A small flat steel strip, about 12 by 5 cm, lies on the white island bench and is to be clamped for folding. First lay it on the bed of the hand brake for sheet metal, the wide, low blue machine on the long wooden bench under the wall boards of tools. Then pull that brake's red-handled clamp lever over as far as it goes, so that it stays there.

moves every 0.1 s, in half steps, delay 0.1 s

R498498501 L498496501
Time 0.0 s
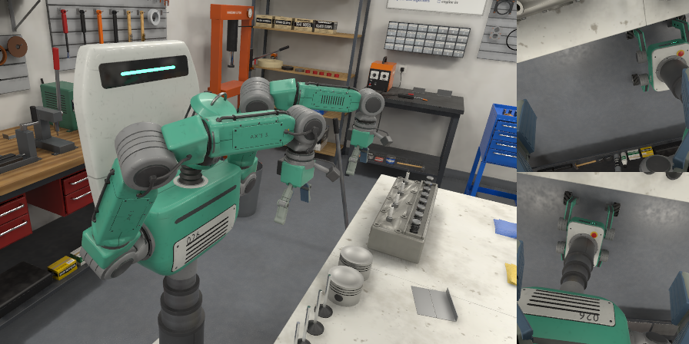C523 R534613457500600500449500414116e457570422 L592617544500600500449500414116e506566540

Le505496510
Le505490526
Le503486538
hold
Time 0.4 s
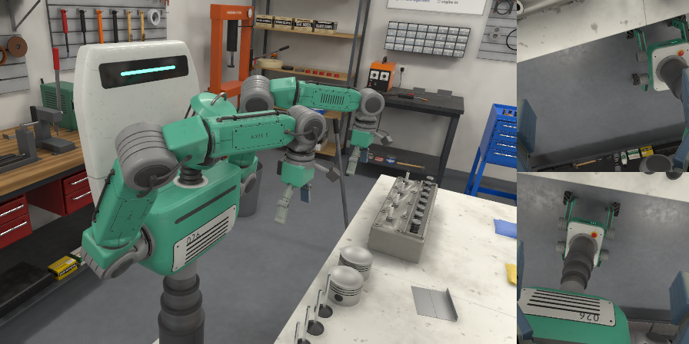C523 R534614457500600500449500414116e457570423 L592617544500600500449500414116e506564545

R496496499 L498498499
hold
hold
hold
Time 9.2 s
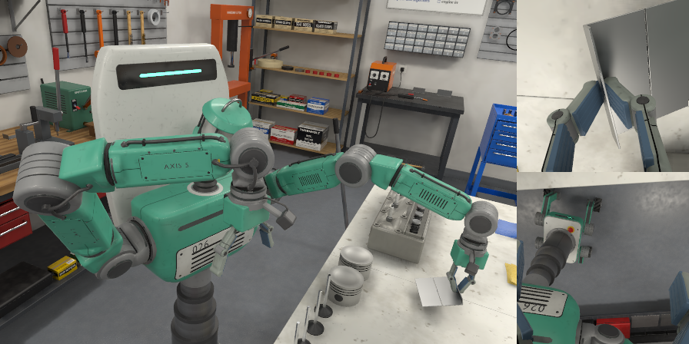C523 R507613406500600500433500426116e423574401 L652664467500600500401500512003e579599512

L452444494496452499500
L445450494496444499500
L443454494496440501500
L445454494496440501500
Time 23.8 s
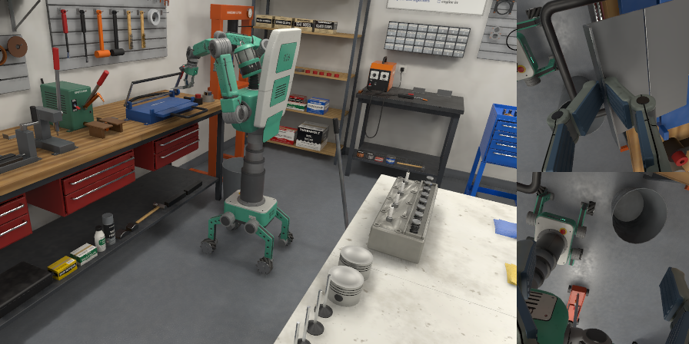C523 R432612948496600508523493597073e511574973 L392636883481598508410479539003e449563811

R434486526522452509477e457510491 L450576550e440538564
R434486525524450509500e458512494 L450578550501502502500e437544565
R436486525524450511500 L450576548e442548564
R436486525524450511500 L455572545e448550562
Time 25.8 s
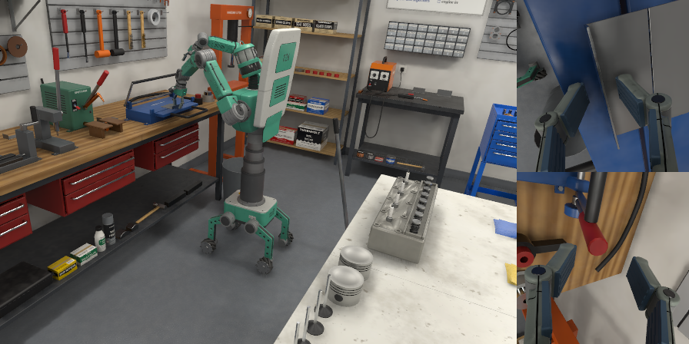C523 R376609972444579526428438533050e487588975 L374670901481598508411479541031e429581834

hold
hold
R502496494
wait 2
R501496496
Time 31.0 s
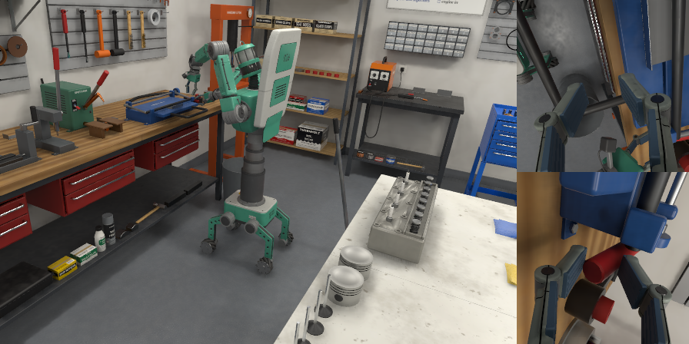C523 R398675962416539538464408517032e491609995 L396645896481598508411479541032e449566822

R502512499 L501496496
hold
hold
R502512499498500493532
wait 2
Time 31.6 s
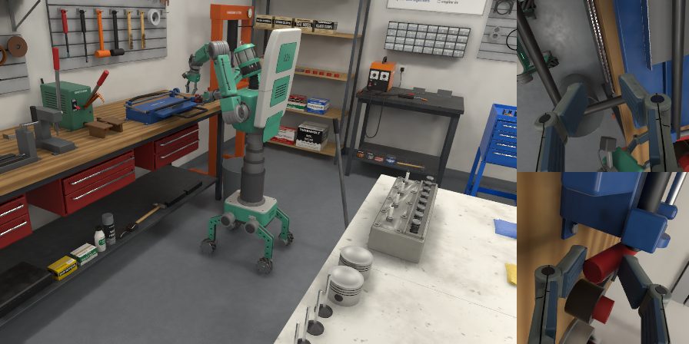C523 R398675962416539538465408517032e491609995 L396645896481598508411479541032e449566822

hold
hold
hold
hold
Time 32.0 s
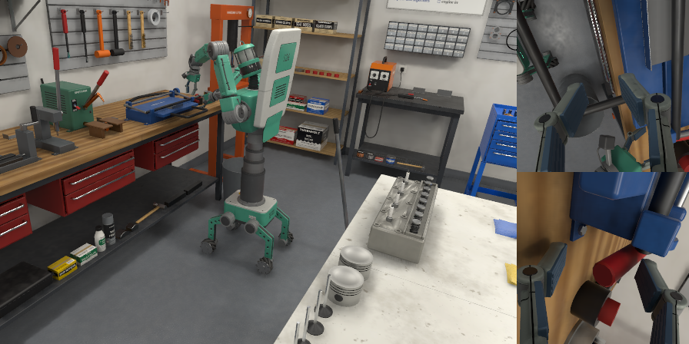C523 R398677962418542538462409518064e490610995 L396645896481598508411479541032e449566822

hold
R504494495
R510494493
R525492486501500498500
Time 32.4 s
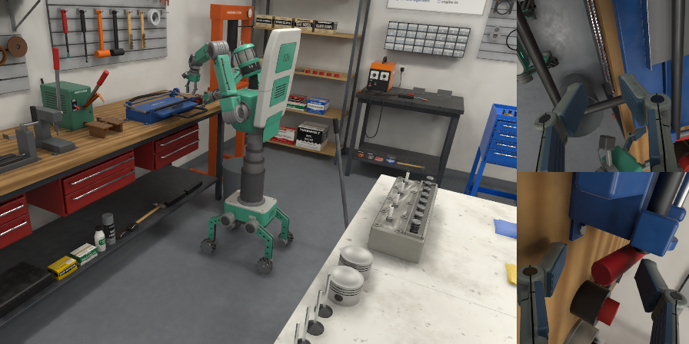C523 R399677961418542538462409518064e491609995 L396645896481598508411479541032e449566822

R541488481499500496500
R549478477498500493500
R549464475495500488500
R544452478491500481500e546460501
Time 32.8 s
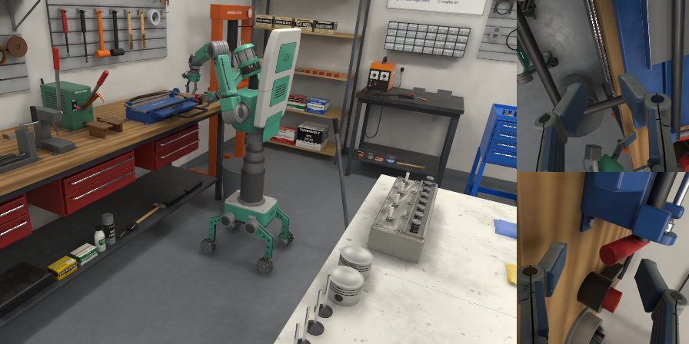C523 R408673957420547537457412519064e496604995 L396645896481598508411479541032e449566821

R542440479489500474500e555454497
R537434482488500471500
R532434482488500471500
R526444483488500476500
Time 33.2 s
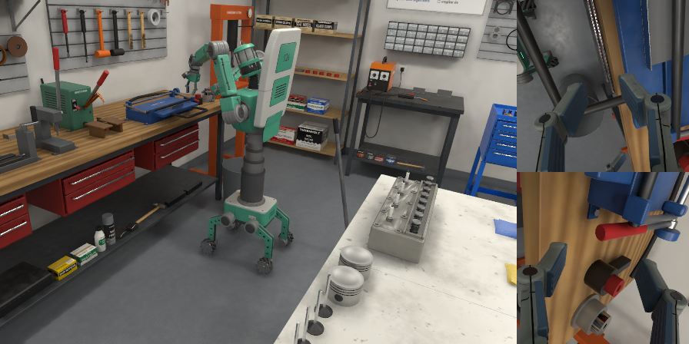C523 R415661954430564532442423526064e507594994 L396645896481598508411479541032e449566822

R520462487492500483500
R510478493495500490500
hold
hold
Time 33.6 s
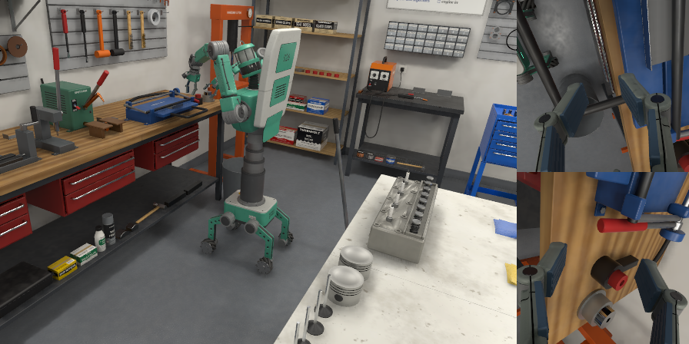C523 R418656953436571529435430529064e511591992 L396645896481598508411479541032e449566822

hold
hold
R503496497
hold
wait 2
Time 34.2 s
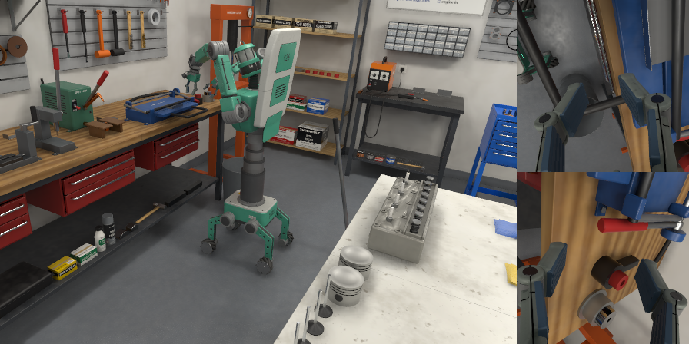C523 R418656953436571529435430529064e511591992 L396645896481598508411479541032e449566822

hold
hold
hold
hold
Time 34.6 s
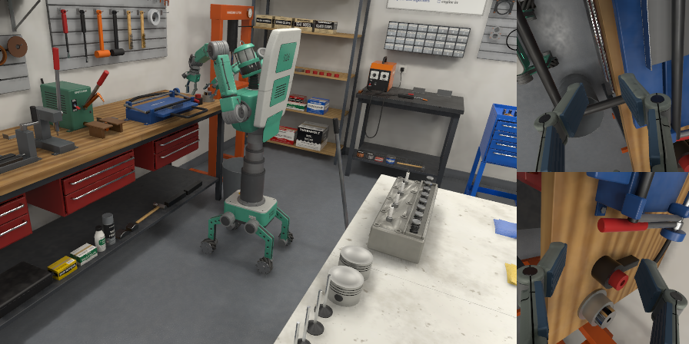C523 R418656953436571529435430529064e511591992 L396645896481598508411479541032e449566822

hold
hold
hold
hold
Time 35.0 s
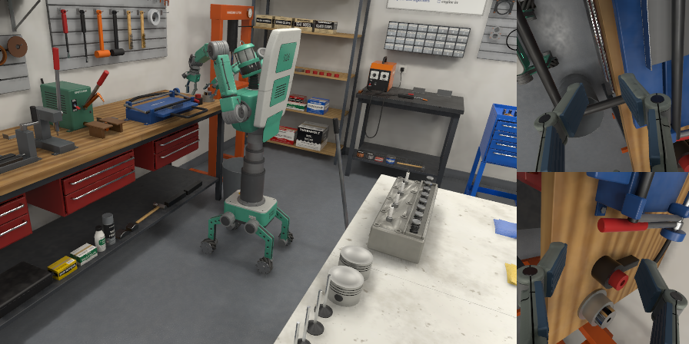C523 R418656953436571529435430529064e511591992 L396645896481598508411479541032e449566822

done
